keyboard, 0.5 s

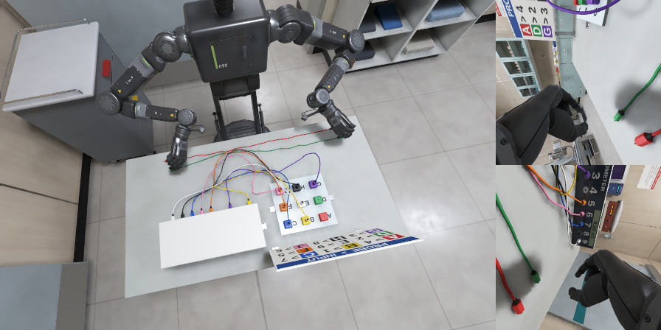R -387 899 362, -76 55 -35, 41 -1 -91, 13, tips 16 27 124, 15 66 126, 6 44 74, -10 40 66, -21 39 59. L 412 900 510, 76 64 14, -20 1 98, 13, tips 16 -27 124, 15 -67 126, 6 -44 74, -10 -40 66, -21 -39 60. Base. Camera 1003, -4 93 36, 100 5 0

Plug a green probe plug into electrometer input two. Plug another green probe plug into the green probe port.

R> a10 f16 w10 e5 x1 L> d4 f15 w18 i1 e1 l5 x1
